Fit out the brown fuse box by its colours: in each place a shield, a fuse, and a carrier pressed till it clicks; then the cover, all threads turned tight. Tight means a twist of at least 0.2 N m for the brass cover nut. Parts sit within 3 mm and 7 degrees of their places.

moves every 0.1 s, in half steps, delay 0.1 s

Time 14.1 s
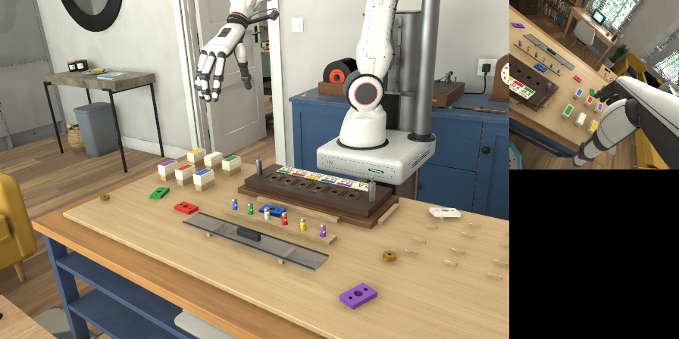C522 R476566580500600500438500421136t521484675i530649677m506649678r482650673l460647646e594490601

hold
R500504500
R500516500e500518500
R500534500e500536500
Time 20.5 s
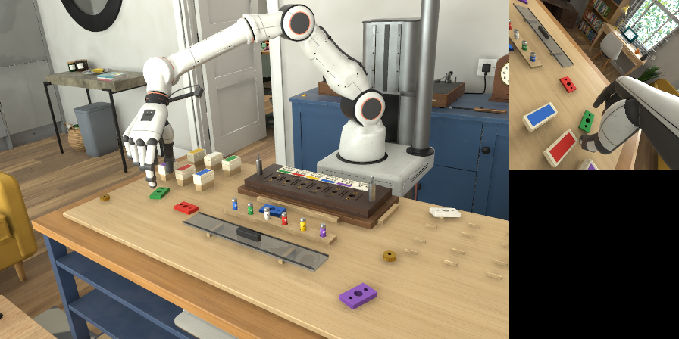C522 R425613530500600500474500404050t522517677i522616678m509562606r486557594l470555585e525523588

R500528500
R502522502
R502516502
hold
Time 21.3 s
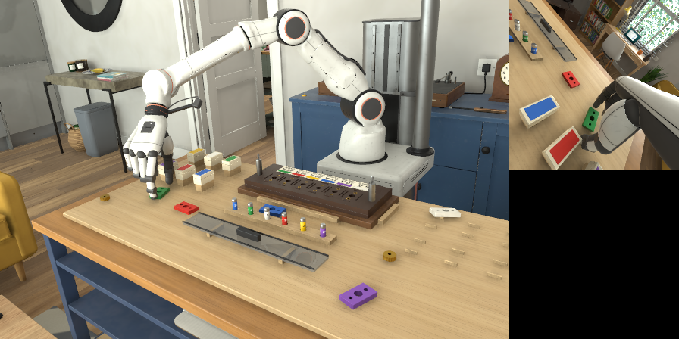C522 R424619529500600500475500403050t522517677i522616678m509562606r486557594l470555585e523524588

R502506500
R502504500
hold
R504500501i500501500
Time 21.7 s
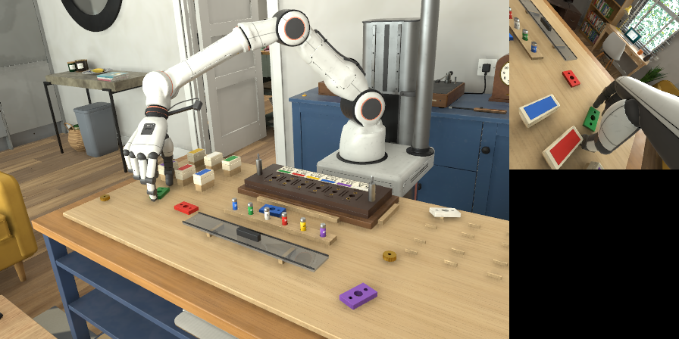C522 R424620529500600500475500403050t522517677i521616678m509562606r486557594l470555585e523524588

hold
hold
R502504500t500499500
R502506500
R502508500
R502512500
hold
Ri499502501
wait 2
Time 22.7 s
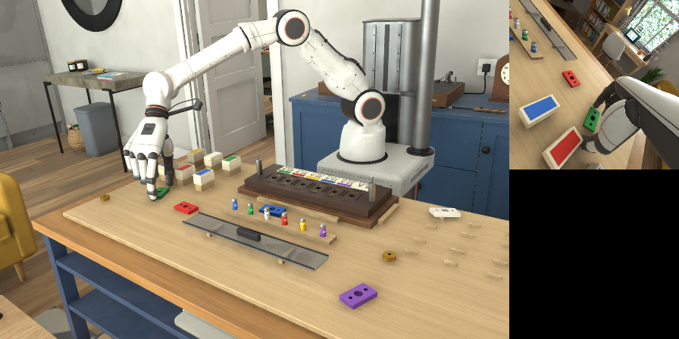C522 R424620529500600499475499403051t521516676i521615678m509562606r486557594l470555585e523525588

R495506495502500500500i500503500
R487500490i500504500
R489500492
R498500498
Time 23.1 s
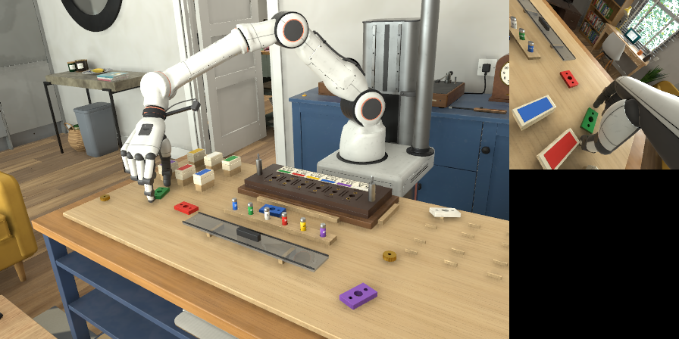C522 R422620528500600499475500403052t521516676i521617678m509562606r486557594l470555585e521526587

hold
Rt500503500i500499500
R502500500t500509500i500493500
Rt500512500i500488500
Rt500511500i500488500
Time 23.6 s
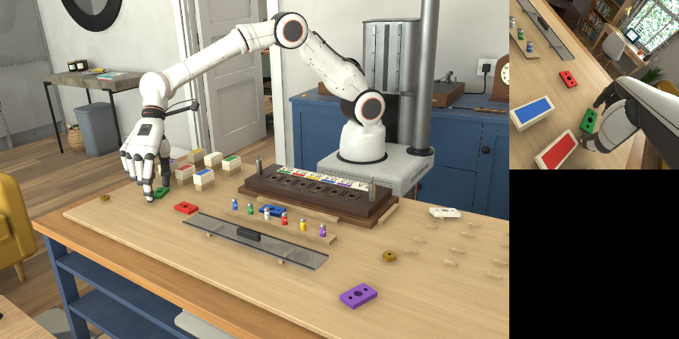C522 R422620527500600499475499403038t522526677i521610679m509562606r486557594l470555585e521526587

Rt500510500i500487500
Rt500509500i500486499
Rt500498500i500497499
Rt501507498i502490498m500500498r500500498l501500498
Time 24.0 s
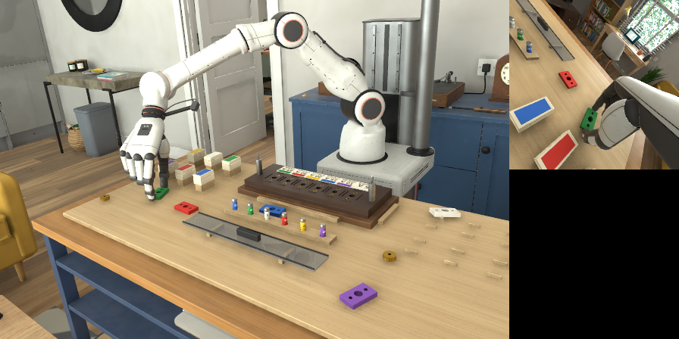C522 R422620527500600499475499403032t521530677i521604679m509562605r486557594l470555585e521526587

Rt502517496i503481496m500499495r500500496l501500496
Rt502525494i503475494r500500496
Rm500500495r500500496l501501496
Rt502524495i503474494m500500495r500500496l501501496
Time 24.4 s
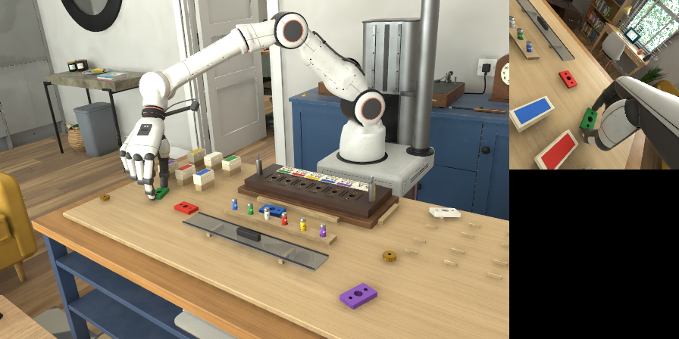C522 R422620527500600500475500403029t522532676i522603678m509561600r486557589l470556580e521526587

Rt501521496i502477495m500500496r500500496
Rt500512498i501486497m500500496r500501496l500501497
R504510503t501513497i502485496m500500496r500501496l500501497
hold
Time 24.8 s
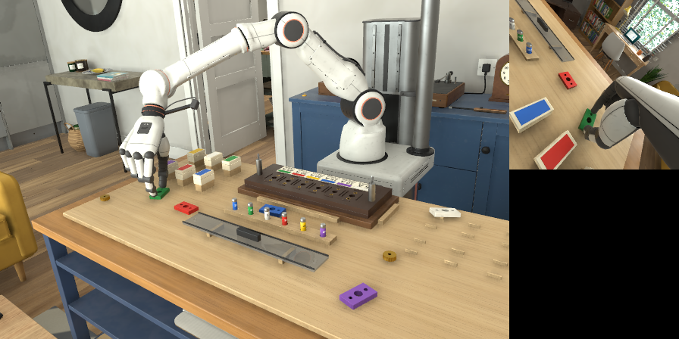C522 R422619527500600500475500403018t522538675i522595677m509561594r487557584l470557576e521526587

R504508503t501515496i502483496m500501497r499501498l500501498
R504506503
Rt501517496i502482495m500502498r499502498l500501498
R502504502
R502502502
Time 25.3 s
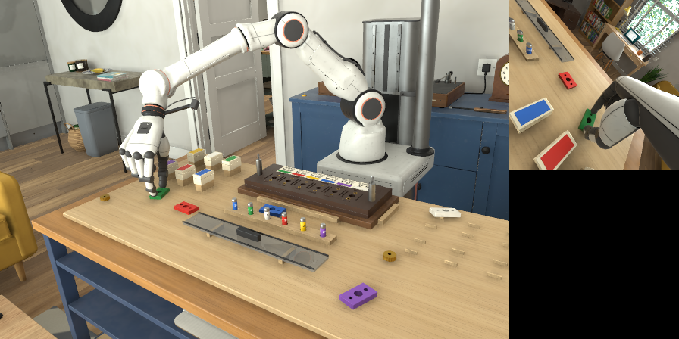C522 R422619527500600500475500403019t522538675i522594677m509564590r486560580l469559573e521526587

Rt502518495i503481494m500501499r500502498
R504500503
R504496503
R504482503
R504462503
R516434500500502500500
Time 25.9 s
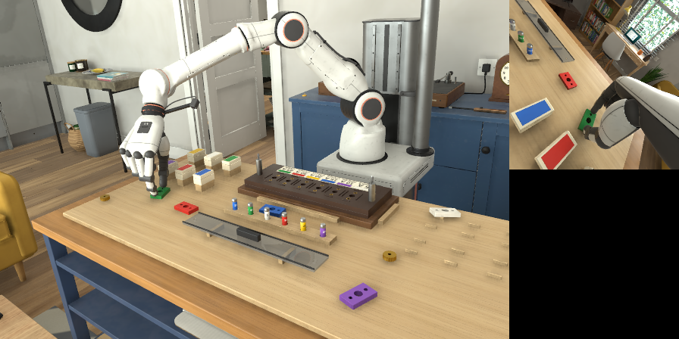C522 R423617527500600500475500403020t522538676i523594677m509564589r486561580l469559573e523525587

R533418499500504500500
R559422496500508502500
R581438495500512500500
R598454494500514500500
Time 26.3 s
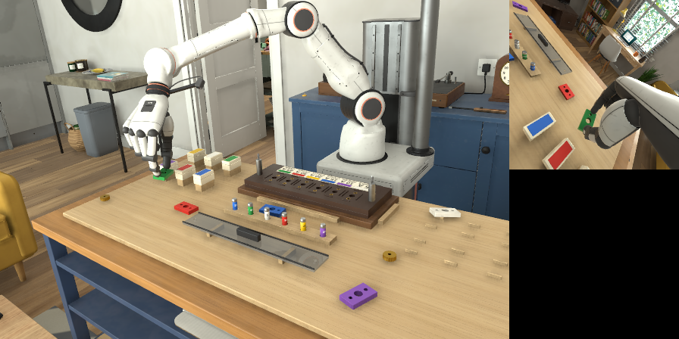C522 R434600527499600499469499405020t522538676i523594677m509564589r486561580l469559573e537514589

R602466494500514500500
R604472495500516500500
R606470495500516498500
R606470493498514498500
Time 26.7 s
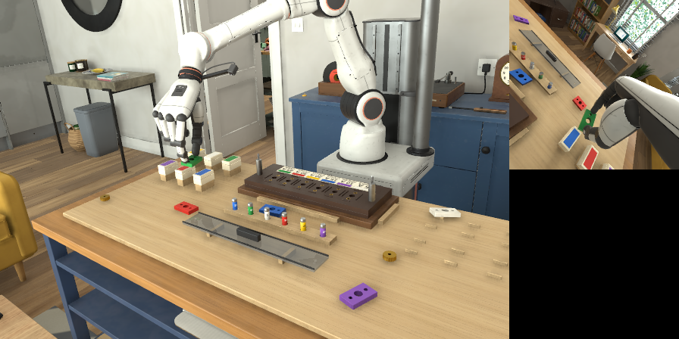C522 R454594525498600499459498409020t522538676i523594677m509564589r486561580l469559573e560504594

R604470495500514500500
R604472495500514500500
R604472493500514498500
R606480493500516498500
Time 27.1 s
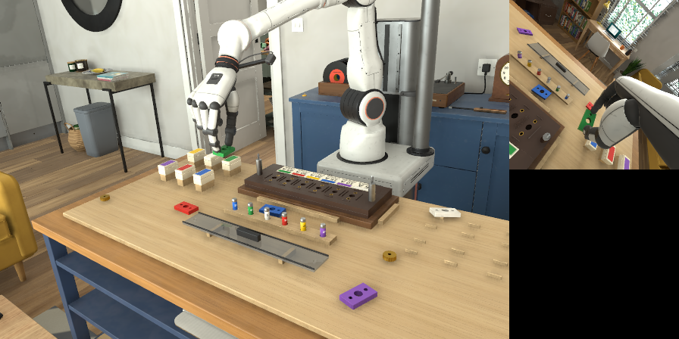C522 R477588524498600498449497414020t522538676i523594677m509564589r486561580l469559573e583501603

R602494494500514498500
R589520497500512498500
R569544496498510498500
R547568497498506498500
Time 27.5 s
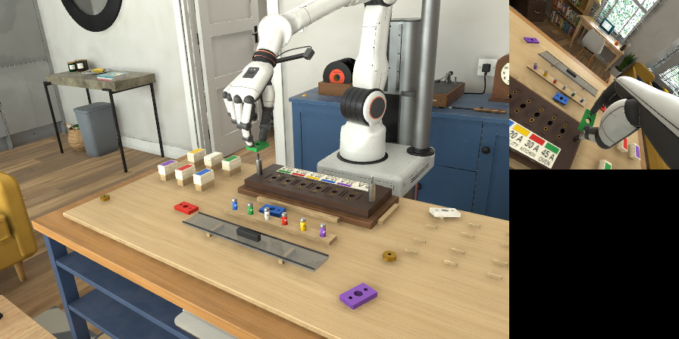C522 R499591522497600497439496421020t522538676i523594677m509564589r486561580l469559573e597504614

R527580498500502498500
R512566500500502498500
R508542501
R506520501
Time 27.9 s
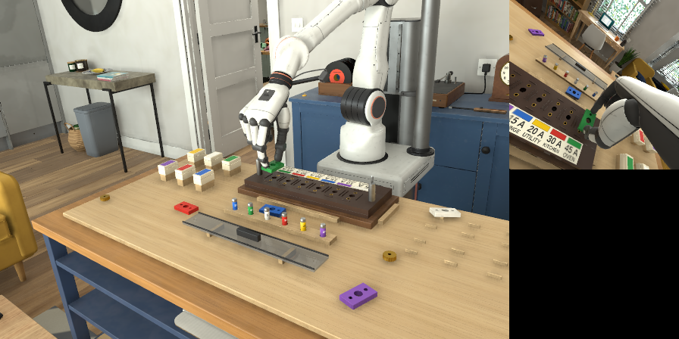C522 R503604522498600497437497422020t522538676i523594677m509564589r486561580l469559573e595503614

R502506500
hold
hold
hold
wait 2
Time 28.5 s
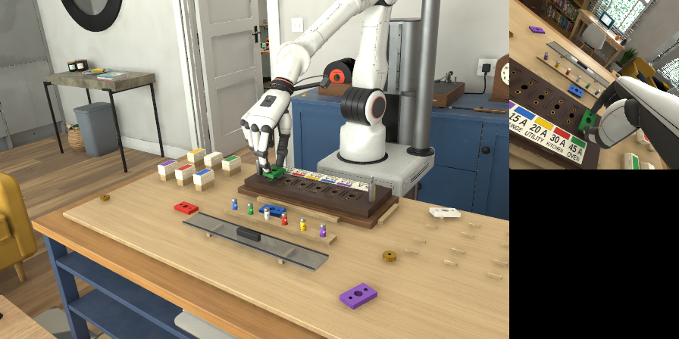C522 R503606522498600497438497422020t522538676i523594677m509564589r486561580l469559573e595503614

R498500500
hold
hold
hold
R497506504
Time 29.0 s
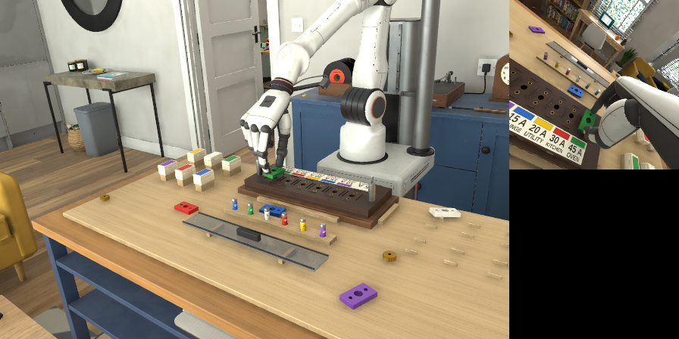C522 R503606522498600497438497422020t522538676i523594677m509564589r486561580l469559573e595503613

R497514506
R499518504
R502514502
R504508503
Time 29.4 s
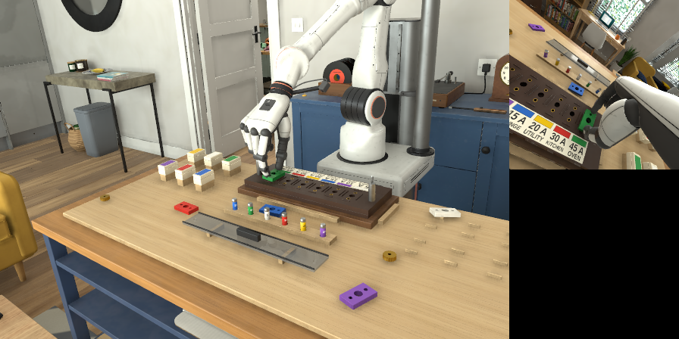C522 R503609522498600497438496422020t522538676i523594677m509564589r486561580l469559573e594503613

R508506501
R510506501505498497500
R510506501507498495500
R508504501
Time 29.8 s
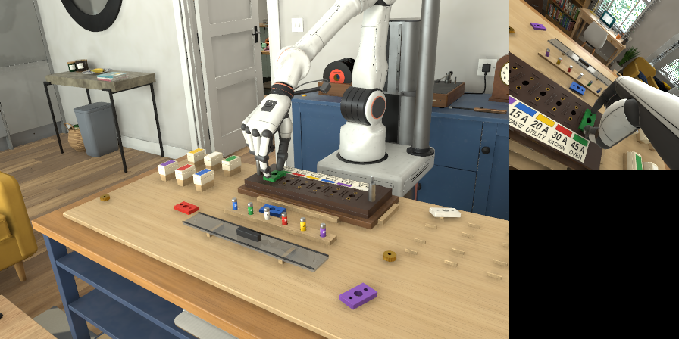C522 R504609523499600499438499422019t521539675i522595677m509564589r486561580l469559573e593503612

hold
hold
R504502501t502515497i502484496m500499501r500500501
R500500500t501503499i500495499m500498506r500497504l501499502
Rt500491501i499509501m500501510r500499507l501497508
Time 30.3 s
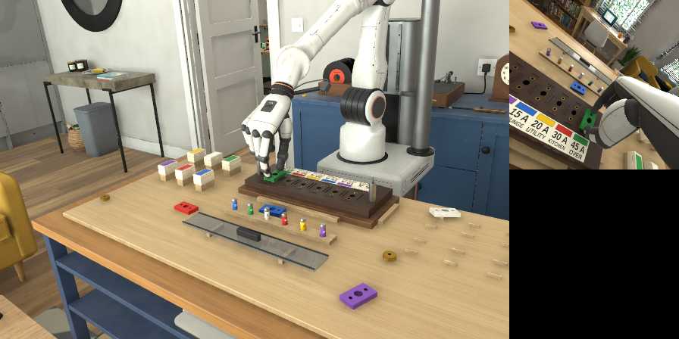C522 R504609523500600500438499421019t521539675i522595677m509563592r486560581l469559573e593503612

R500496500t500486501i499513501m500499513r500498508l501498506
R500492500t500485501i499515501l500499504
R500488500t500492500i500507500m500499505r500500503l500500502
R500482502t500498500i500501500m500500502r500500503l500500502
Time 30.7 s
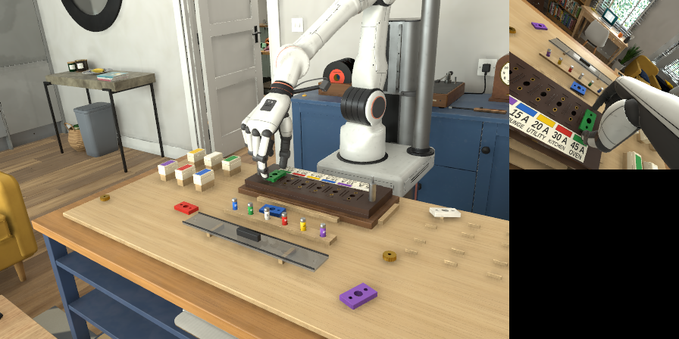C522 R504607522500600500438500421040t521524676i521609678m509562605r486558590l469556581e594503613

R500476502r500500503l500500502
R500468502r500500503l500500502
R500466500r500499502l501500502
R500476500r500499502l501500502
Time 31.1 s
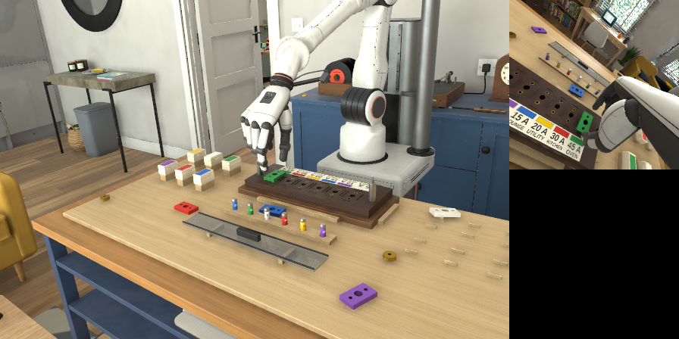C522 R504601523500600500438500422040t521524676i521608678m509562605r486558593l469556583e596503614

hold
Rl500499501
hold
R498500500500502500500t500498500i500503500
R492500499500508500500t500497500i500504500
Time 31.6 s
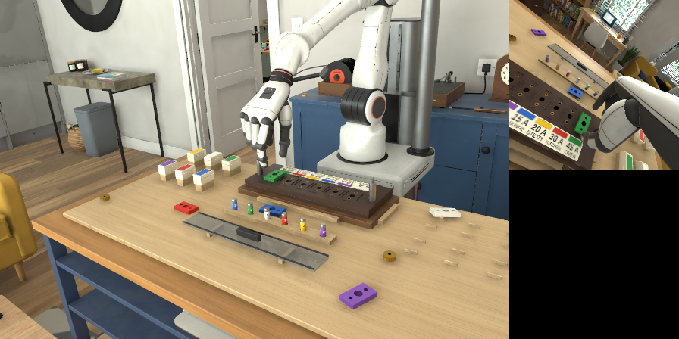C522 R504601523500600500438500422040t521524676i521608678m509562605r486557594l470555585e596504614

R482500495500514500500
R471500490500522500500
R460500486500530500500
R454500483500536500500
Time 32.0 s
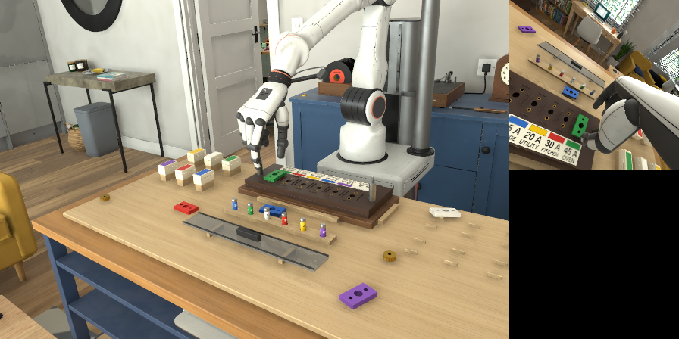C522 R498601521501600500426500433044t521521676i521612678m509562605r486557594l469555585e592503612

R452498483500538502500
R452500483502538502500
R452502483502538502500
R450504483501538504500
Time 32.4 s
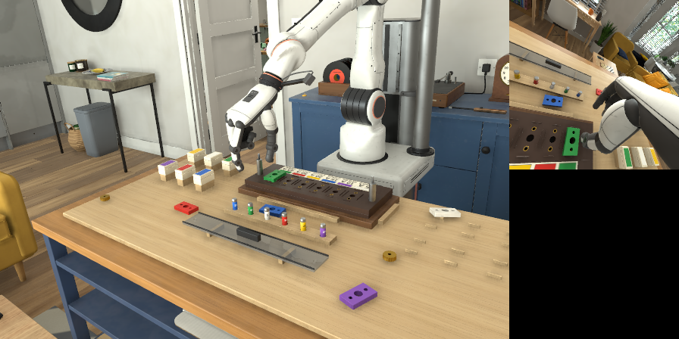C522 R489601517501600500412501453044t521521676i521612678m509562605r486557594l469555585e583501605

R452504485499538504500
R452504485500538502500
R452506483502538502500
R452508483502538502500
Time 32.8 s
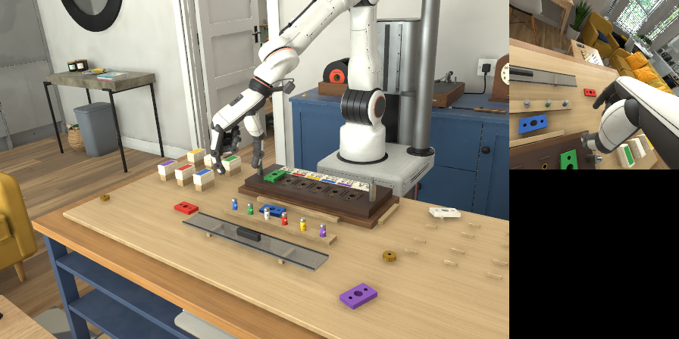C522 R478602514501600499402501481044t521521676i521612678m509562605r486557594l469555585e574502595

R452508483500538502500
R450508483500538502500
R452510483502538502500
R454512483502538502500
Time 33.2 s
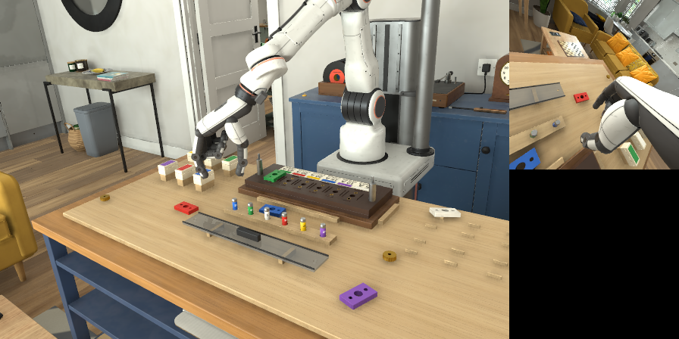C522 R467604510501600499400501510044t521521676i521612678m509562605r486557594l469555585e564505583

R454512483500536502500
R452512485500538500500
R452512485500538500500
R454512485500538502500
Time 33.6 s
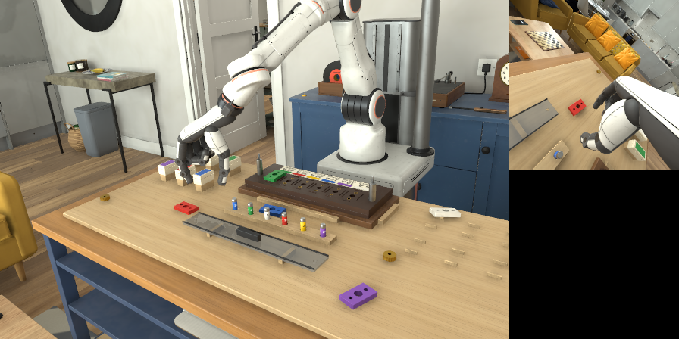C522 R457607506501600500408501538044t521521676i521612678m509562605r486557594l469555585e553512571

R454512485502536502500
R462516486502534500500
R467520489500530500500
R479526493500518502500
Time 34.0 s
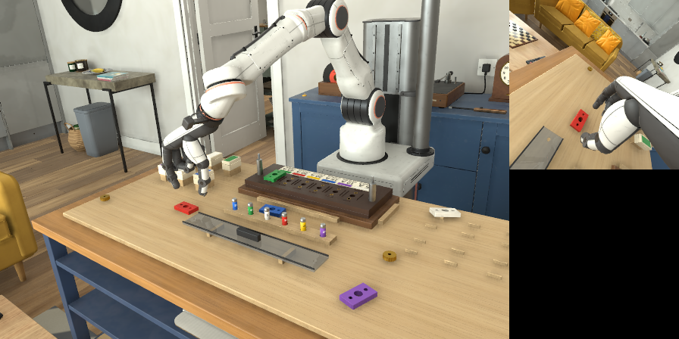C522 R446611502500600500423500564044t521521676i521612678m509562605r486557594l469555585e542522560

R488530496
R498520500
hold
hold
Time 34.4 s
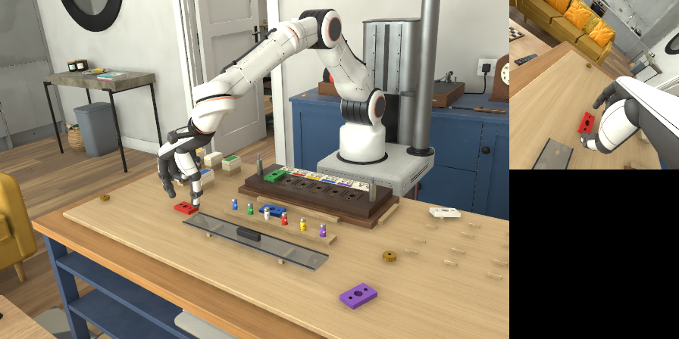C522 R445616502500600500425500566044t521521676i521612678m509562605r486557594l469555585e540525558

hold
hold
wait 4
R506508501
R508518501
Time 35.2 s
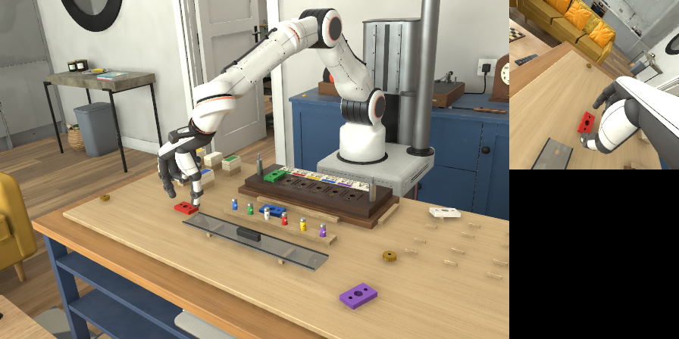C522 R445616502500600500425500566044t521521676i521612678m509562605r486557594l469555585e540524558

R506522501
R504518503
R502510502
hold
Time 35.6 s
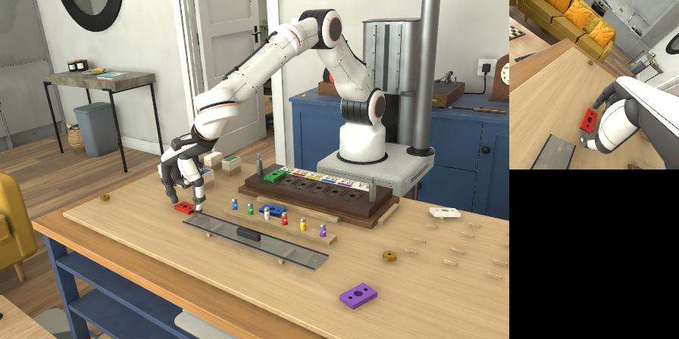C522 R446620502500600500425500566044t521521676i521612678m509562605r486557594l470555585e540525557

hold
Rt500507500i500495500
Rt500513500i500489500
Rt500513500i500488500
Rt500511500i500488500
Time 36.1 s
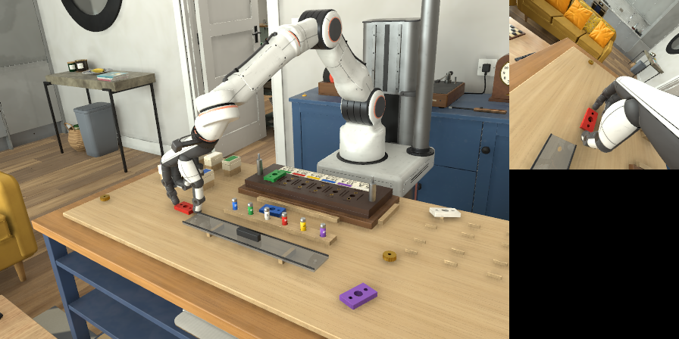C522 R446620502500600500425500566033t521530677i521605678m509562605r486557594l470555585e540525557

Rt501503499i501495499m500500499r500500499
Rt502512497i502486497m500500496r500500496l501501497
Rt502522494i503478494m500499495l501501496
Rt502525494i503477494m500500495r500500496l501501496
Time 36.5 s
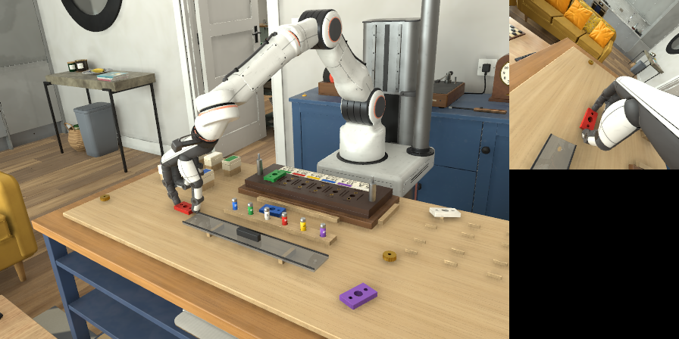C522 R446620502500600500425500566030t522531676i522602678m509562602r486557591l470556582e540525557

Ri502477495m500500495r500500496l501501496
Rt501514497i501486497m500500496r500500496
Rt501515497i501485497m500500496r500501496l500501497
Rt501516496i502485496m500500496r500501496l500501497
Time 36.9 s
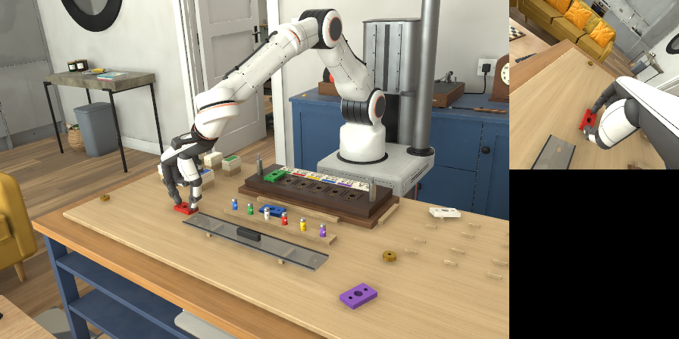C522 R446619501499600500425500566018t522539675i522595677m509562595r486557585l470557577e540525557

Rt502517496i502484496m500500496r499501496l500501497
Rt502518495i502483495m500501496r499501496l500501497
R504506503
R502504502m500502498r500502498l500501498
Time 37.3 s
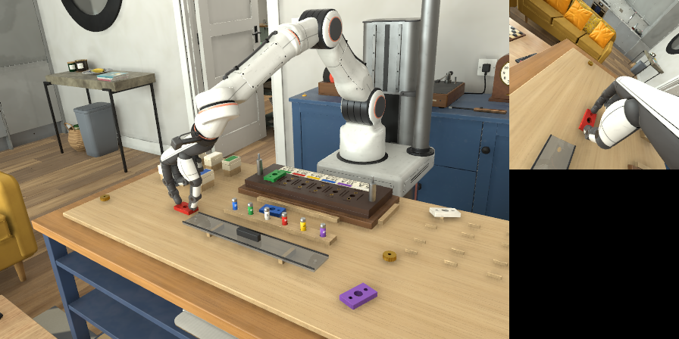C522 R446619501499600500425500566019t522539675i522595677m509563591r486558581l469559574e540525558

R502502502
hold
R502500502m500500499r499502499
R502498502
hold
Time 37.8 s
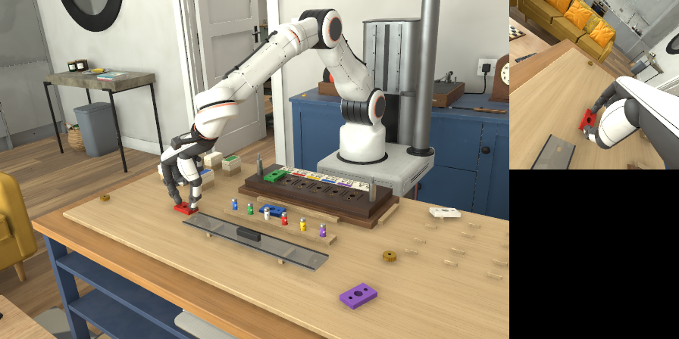C522 R446619501500600500425500566019t522539675i522595677m509564589r485561580l469559572e540525558

R504488503
R506472503
R514460504500494500500
R525458508500482500500
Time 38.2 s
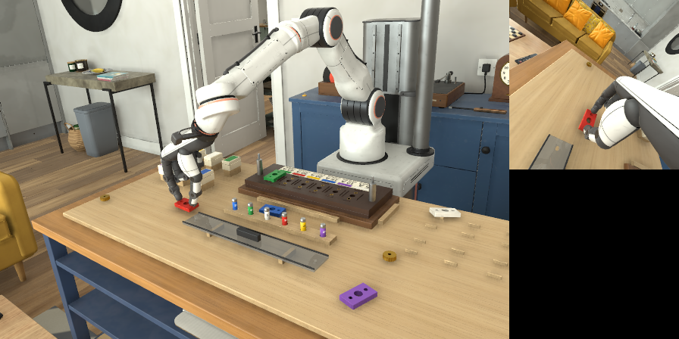C522 R448613502500600500422500563019t522539675i522595677m509564589r485561580l469559572e542522559

R537462509500474500500
R547470511500466500500
R551480513500464500500
R553484514500464500500
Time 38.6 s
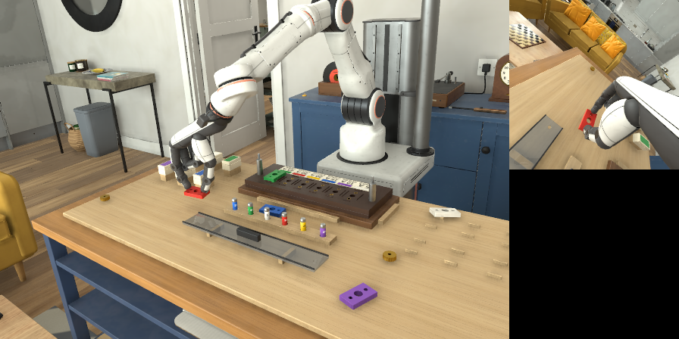C522 R457608504499600500410499544019t522539675i522595677m509564589r485561580l469559572e553513569

R555482512500464500500
R555482512500464500500
R555484514498462500500
R555484514498462500500
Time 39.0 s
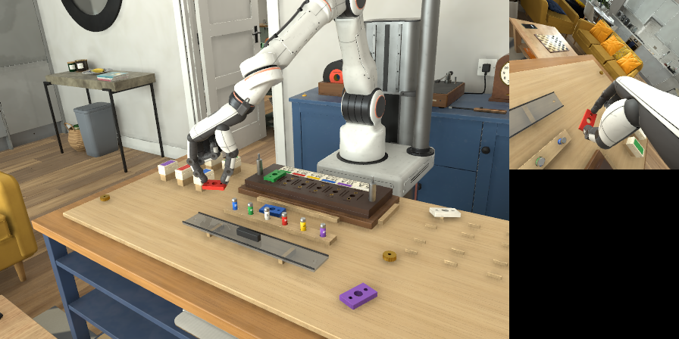C522 R468605506499600500402499517019t522539675i522595677m509564589r485561580l469559572e564506581

R555482514498464500500
R555482514500464500500
R553484514500464500500
R555484512500464500500
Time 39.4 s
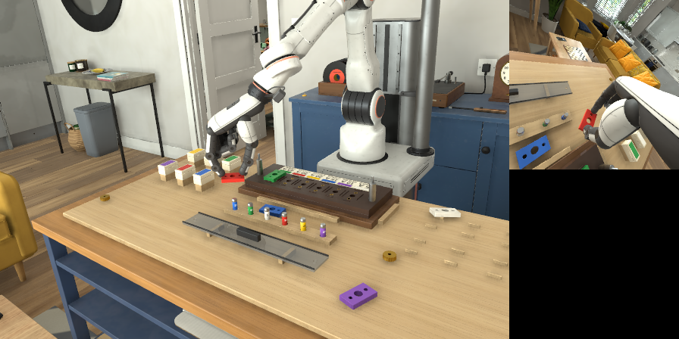C522 R480602508498600500401497489019t522539675i522595677m509564589r485561580l469559572e574502594

R553484512498464498500
R555486514498462498500
R553490514500464500500
R553494512500464500500
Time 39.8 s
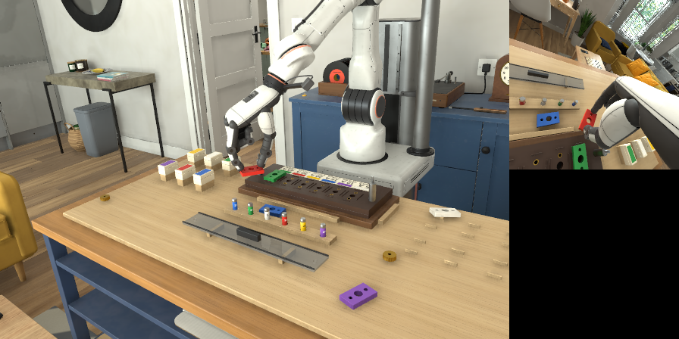C522 R492599511497600499408497462019t522539675i522595677m509564589r485561580l469559572e583501605

R553498512500462498500
R553500514498462498500
R553500512498464498500
R553498512498464498500
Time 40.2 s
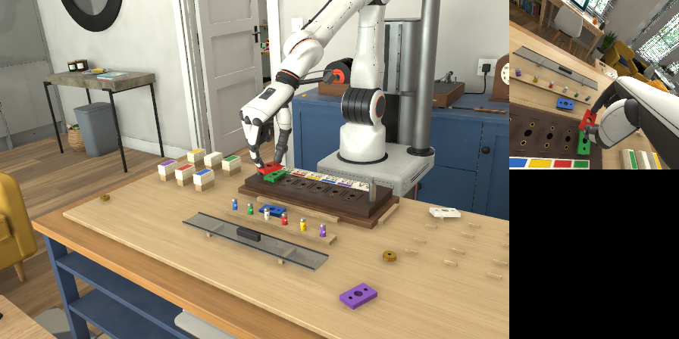C522 R504599513496600498422496437019t522539675i522595677m509564589r485561580l469559572e591503615

R549504511500466498500
R543516510500470498500
R529526506499480496500
R512532502499492496500
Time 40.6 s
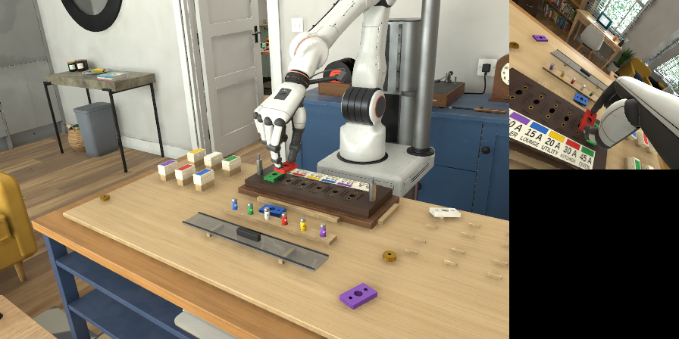C522 R513602515496600497438496422019t522539675i522595677m509564589r485561580l469559572e596504619

R502528500
R500516500
hold
hold
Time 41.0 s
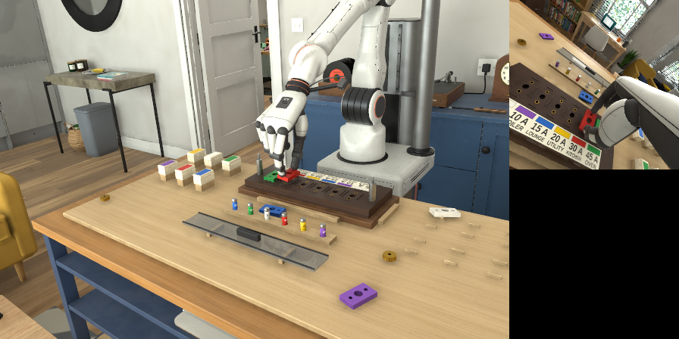C522 R513606515498600497438496422019t522539675i522595677m509564589r485561580l469559572e595504618

hold
R498506502500498500500
R497512504
R497516504500498500500
R500514502
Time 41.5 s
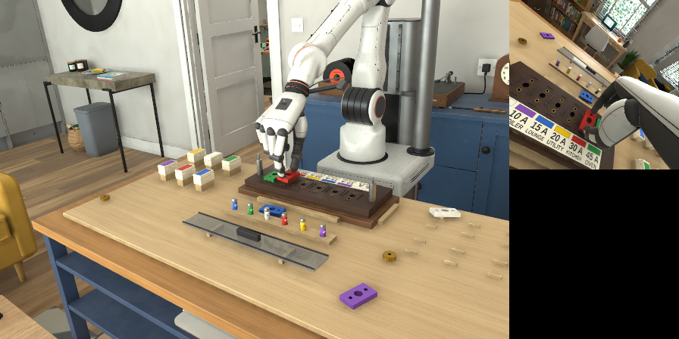C522 R513608515498600497439496421019t522539675i522595677m509564589r485561580l469559572e594504617

R504508501
R508504501
R510506501505500497500
R510506501507500495500
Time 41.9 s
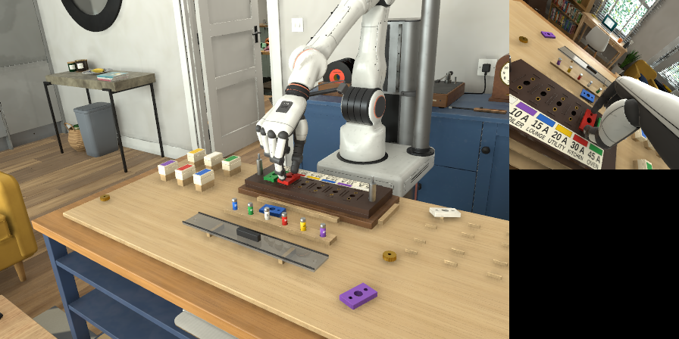C522 R513609516498600497439496421019t522539675i522595677m509564589r485561580l469559572e594504617

hold
R508504501
hold
hold
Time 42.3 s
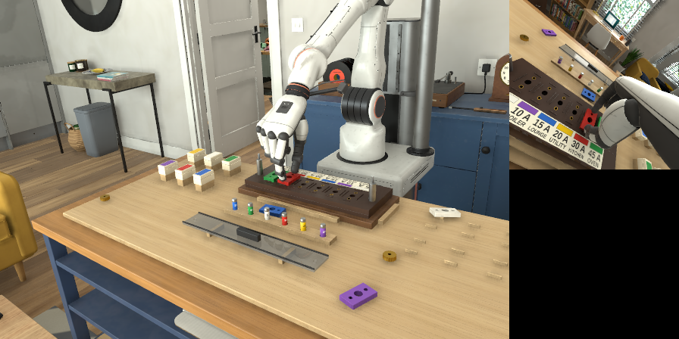C522 R514609516499600499439499421018t521541675i521597677m509564589r485561580l469559572e593503616

R504502501t502515496i503481495
R502500500t501508498i502488497m500499504r500499502l501499502
R502498500t501495501i501501500m500497510r500497509l501498505
R504496501t500485502i500510501m500499510r500498507l502496508
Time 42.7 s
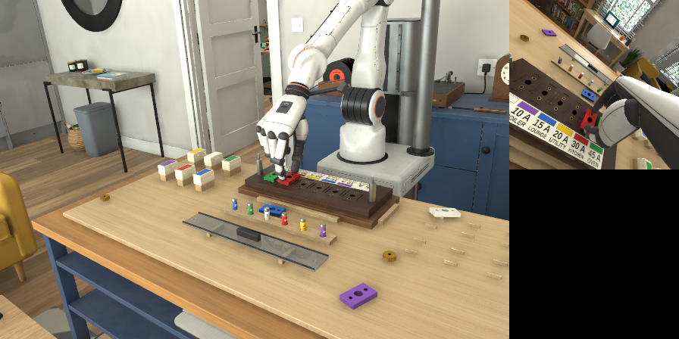C522 R514609516499600500439499421018t521540675i521597677m509562594r486559583l469558575e593503616

R504494501t500483502i500512501m500500506r500498510l501498509
R500488502t500489501m500500503r500499507l500499506
R498482502500500498500t500497500m500500506r500499504
R500476502r500500502l500500501
